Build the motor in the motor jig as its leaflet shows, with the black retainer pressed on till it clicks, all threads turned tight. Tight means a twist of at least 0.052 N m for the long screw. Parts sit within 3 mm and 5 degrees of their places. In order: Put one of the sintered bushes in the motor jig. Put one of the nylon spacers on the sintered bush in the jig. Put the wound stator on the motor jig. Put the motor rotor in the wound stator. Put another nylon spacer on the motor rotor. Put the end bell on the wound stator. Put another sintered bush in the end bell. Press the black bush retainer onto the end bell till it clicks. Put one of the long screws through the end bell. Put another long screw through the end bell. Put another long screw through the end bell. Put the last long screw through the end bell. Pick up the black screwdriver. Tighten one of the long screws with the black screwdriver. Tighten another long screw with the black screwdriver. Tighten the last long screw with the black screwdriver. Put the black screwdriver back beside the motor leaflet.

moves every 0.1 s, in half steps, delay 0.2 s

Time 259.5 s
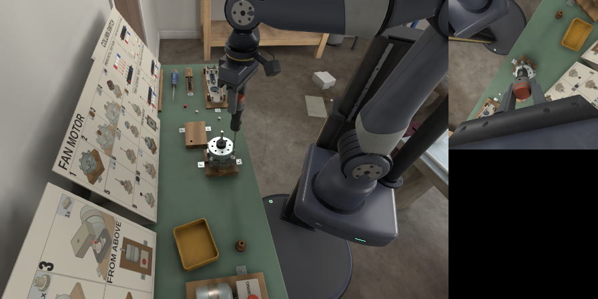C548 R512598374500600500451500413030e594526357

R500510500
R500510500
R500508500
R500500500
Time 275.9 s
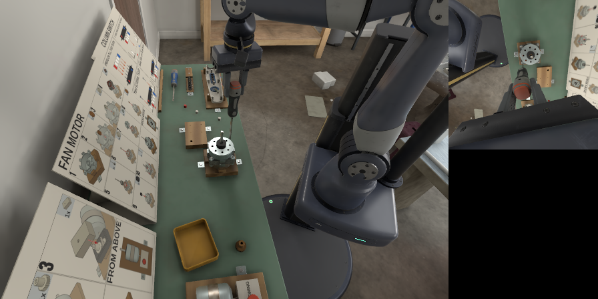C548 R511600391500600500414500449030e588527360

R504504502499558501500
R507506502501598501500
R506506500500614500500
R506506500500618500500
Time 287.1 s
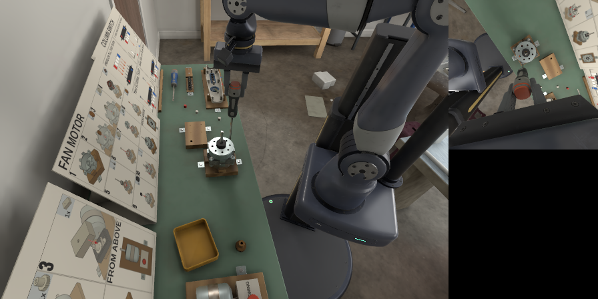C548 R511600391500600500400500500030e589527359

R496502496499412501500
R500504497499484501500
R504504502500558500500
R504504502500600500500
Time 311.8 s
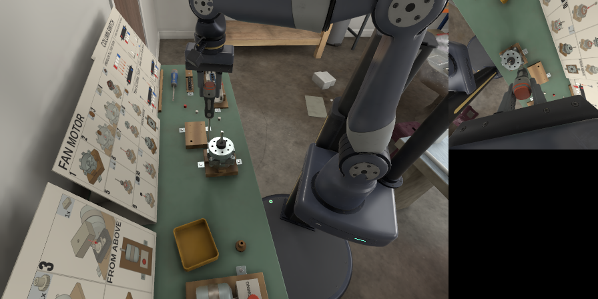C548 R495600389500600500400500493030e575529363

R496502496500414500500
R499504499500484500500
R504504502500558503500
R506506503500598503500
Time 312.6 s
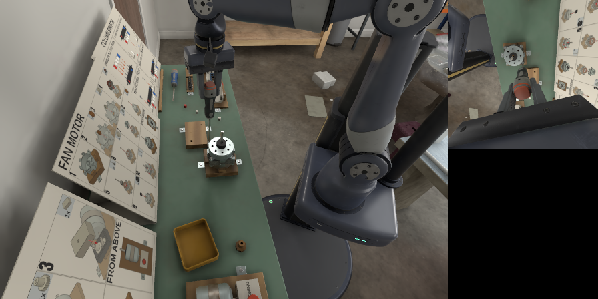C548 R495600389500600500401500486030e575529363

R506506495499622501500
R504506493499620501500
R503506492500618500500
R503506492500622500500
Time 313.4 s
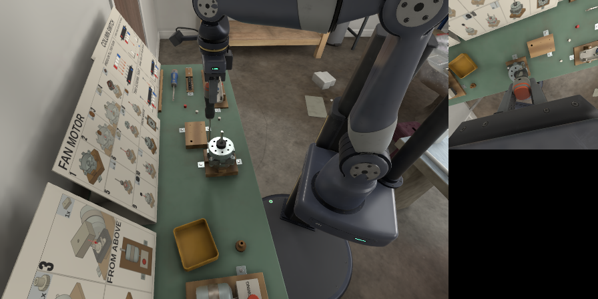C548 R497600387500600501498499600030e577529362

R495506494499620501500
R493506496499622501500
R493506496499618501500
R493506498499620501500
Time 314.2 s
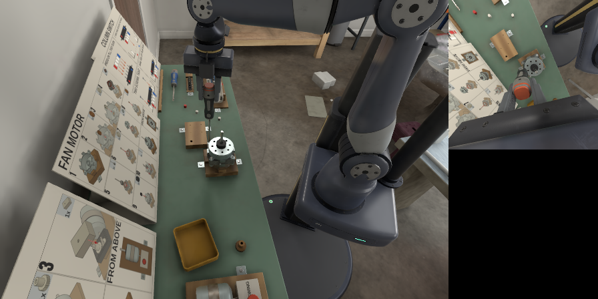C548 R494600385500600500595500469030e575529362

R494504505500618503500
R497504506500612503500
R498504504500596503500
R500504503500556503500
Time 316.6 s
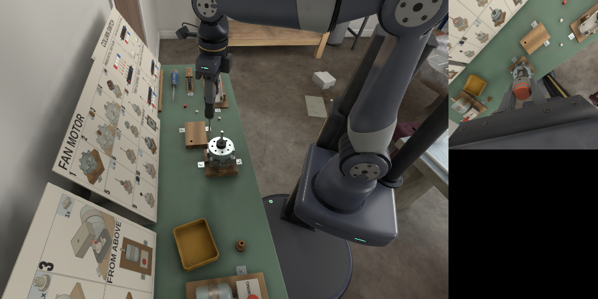C548 R497600387500600500503500600030e577529362

R497498506499384501500
R496500504500382500500
R494500503501384501500
R493500501500384500500
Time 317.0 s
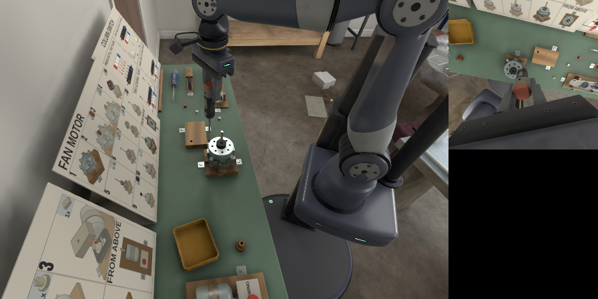C548 R496600388500600500424500565030e576529363

R493498501500382500500
R493498498499382501500
R494498497499382501500
R494500497500394500500
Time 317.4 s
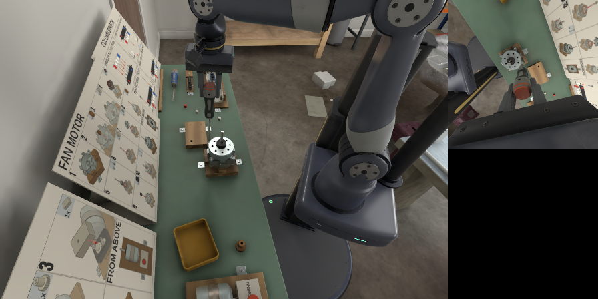C548 R495600389500600500400500493030e575529363

R496502496500414500500
R500504497500484500500
R504504502499558501500
R506506503499598501500
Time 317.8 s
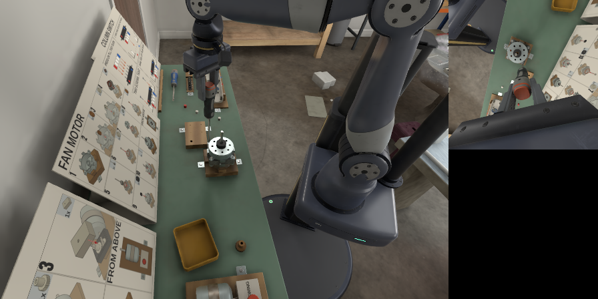C548 R494600388500600500435500424030e574529363

R506506500500612500500
R507506499500620500500
R509506497500620500500
R507506496499622501500
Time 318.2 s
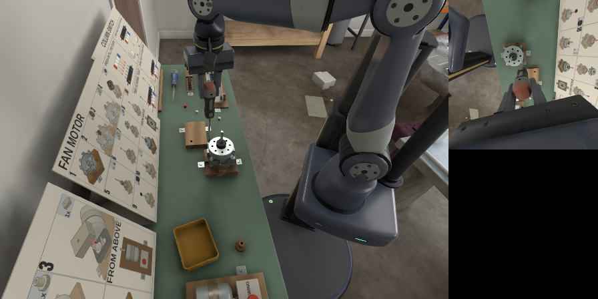C548 R495600389500600500401500486030e575529363

R506506495499620501500
R504506493500620500500
R503506492500620500500
R502506493499620501500
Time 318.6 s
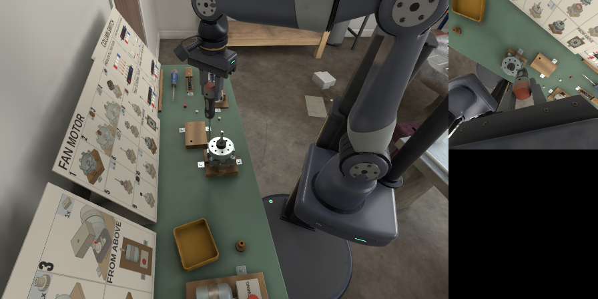C548 R496600388500600500428499569030e577529362

R500506492499620501500
R499506493499620501500
R497506491499620501500
R496506493499620501500
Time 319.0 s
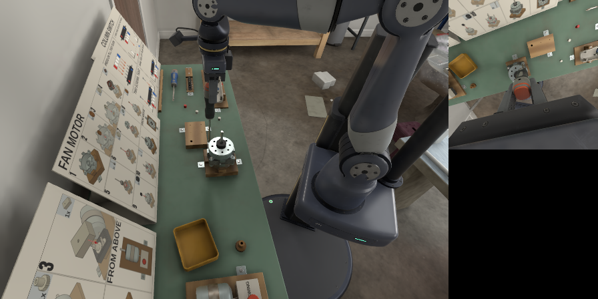C548 R497600387500600501498499600030e577529362

R495506494499618501500
R493506496499620501500
R493506496499620501500
R492506497499620501500
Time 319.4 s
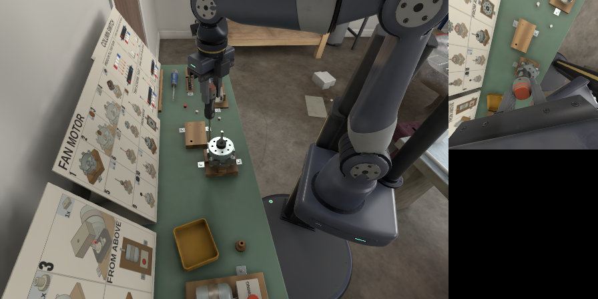C548 R496600385500600501576499565030e577529362

R492506500499620501500
R493506501499620501500
R494506503500618503500
R494506503500620503500
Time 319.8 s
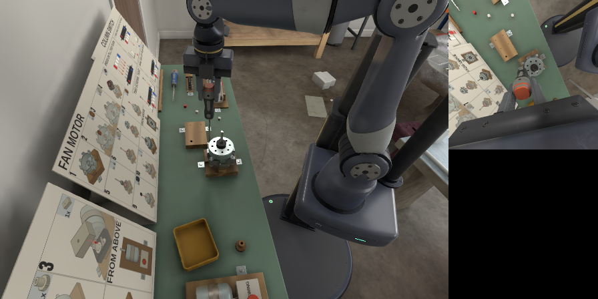C548 R494601385501600501598499480030e575529362

R494506505500618503500
R496504507500612503500
R497504506500594503500
R500504503500556503500
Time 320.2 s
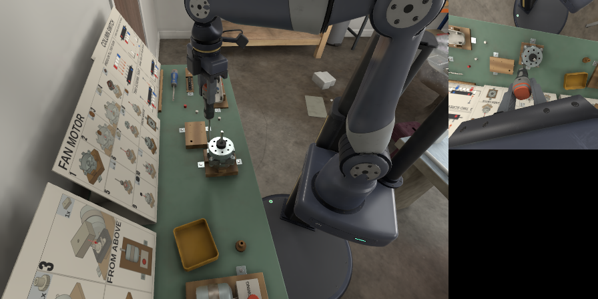C548 R493601386500600500546500411030e574529363

R500504500500522500500
R500504500500506500500
hold
R500502500499496501500
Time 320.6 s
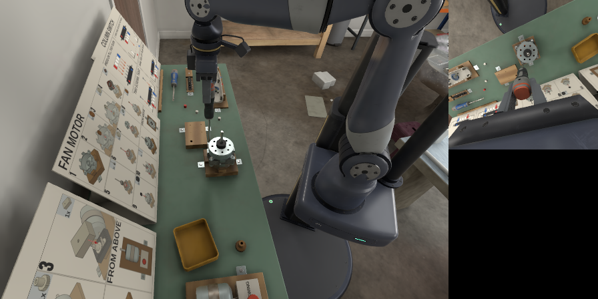C548 R493601387500600500504500400030e574530363

R500500497500462500500
R500498494501424501500
R503498494500400503500
R504498493499388501500
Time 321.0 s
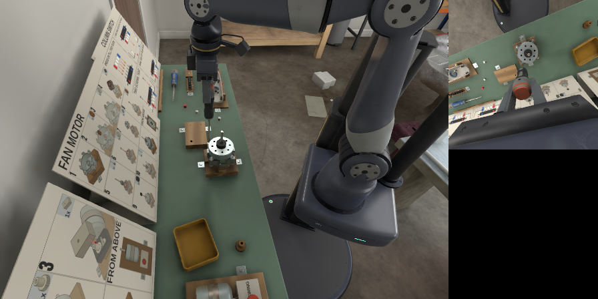C548 R493601387500600500516500401030e574530363

R504498493500382500500
R506498495500382500500
R507498496500384500500
R507500499500384500500
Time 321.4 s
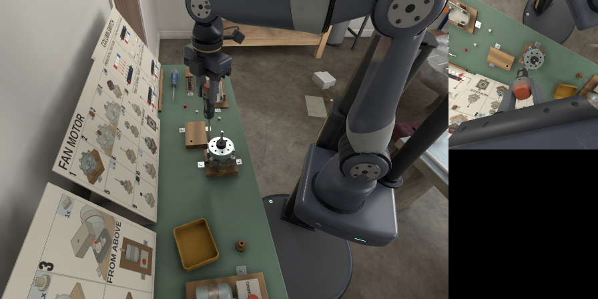C548 R494600385500600500589500454030e575529362

R507500499500380500500
R507500502500382500500
R507500502500382500500
R506498503499384501500
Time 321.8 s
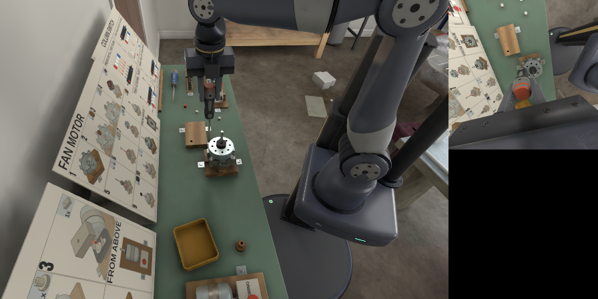C548 R495600385500600500595500530030e576529362

R504498504499382501500
R503500506500384500500
R501500507500382500500
R501500507499380501500
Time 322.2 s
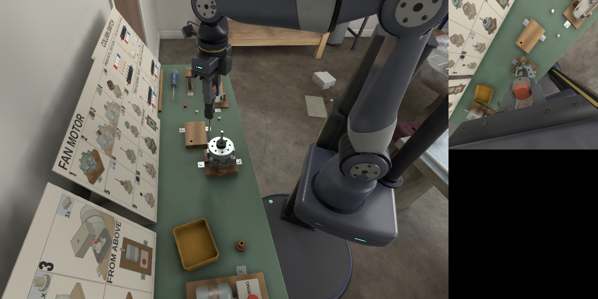C548 R497600386500600500526500597030e577529362

R500498506499384501500
R496498504501384501500
R494500503501382501500
R494500503500382500500
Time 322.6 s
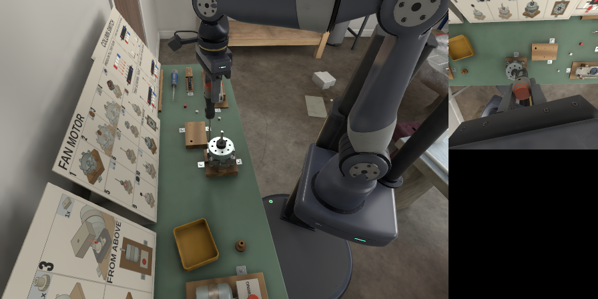C548 R497600388500600500441500581030e577529362

R494500503499384501500
R493500501499382501500
R493498498500382500500
R493498496500384500500
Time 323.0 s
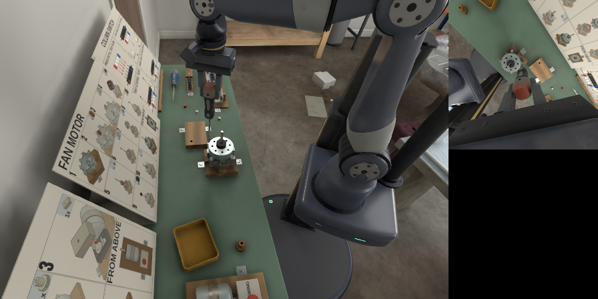C548 R495600389500600500400500504030e575529363

R494500497499392501500
R497502497499416501500
R499504499500486500500
R503504500500558500500
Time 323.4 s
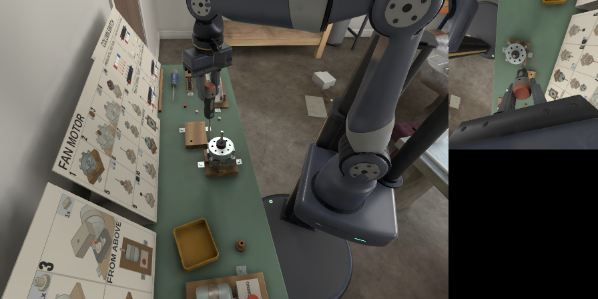C548 R494601388500600500425500434030e574529363

R507506502500598500500
R507506502500616500500
R507506499500618500500
R507506499500620500500
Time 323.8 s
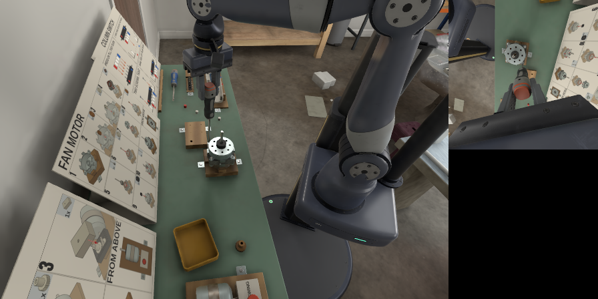C548 R494601389500600500410500455030e575529363

R507506496499622501500
R506506495499620501500
R504506493500620500500
R504506493500620500500
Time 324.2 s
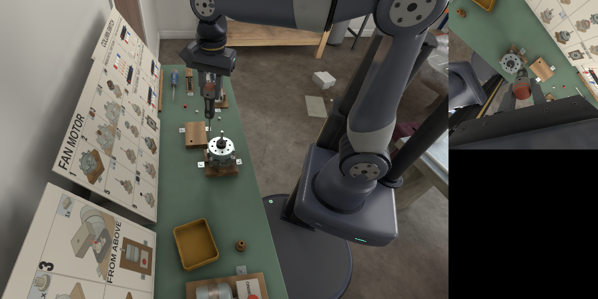C548 R496601389500600500409500541030e576529363

R503506492499622501500
R500506492499620501500
R497506491499620499500
R497506491497620500500
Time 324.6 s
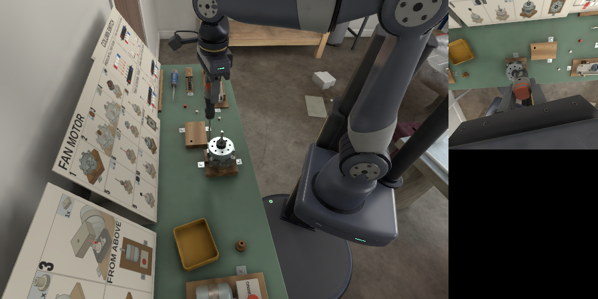C548 R497601387499600500476499597030e577529362

R497506491499620501500
R496506493499618501500
R495506494499620501500
R493506496499620501500
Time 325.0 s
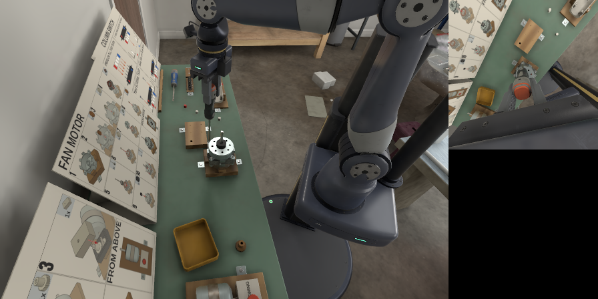C548 R496601386500600501560499580030e577529362

R492506497499620501500
R492506500497620503500
R493506501497618503500
R493506504499620501500
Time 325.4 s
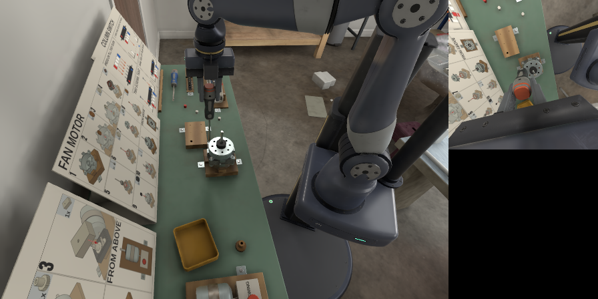C548 R495601385501600501600500491030e575529362

R493506504500620503500
R496506504500618503500
R497504506500608503500
R497504506500588500500
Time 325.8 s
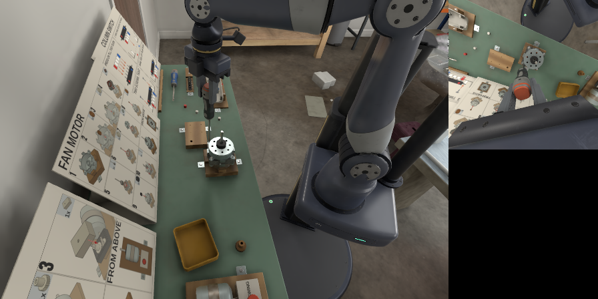C548 R493601386500600500555500416030e574529363

R499500501500520500500
R502498496500446503500
R504498493500404503500
R503498492500388500500
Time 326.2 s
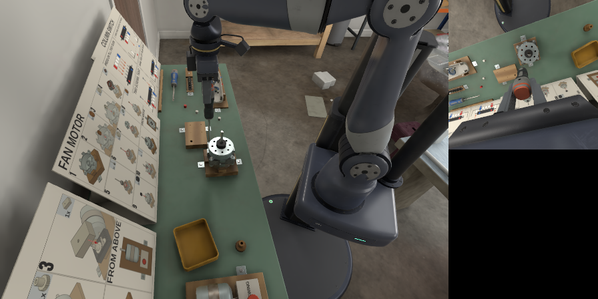C548 R493601387500600500524500403030e574529363

R504498493500382500500
R506498495500384500500
R506498497500384500500
R507500499500382500500
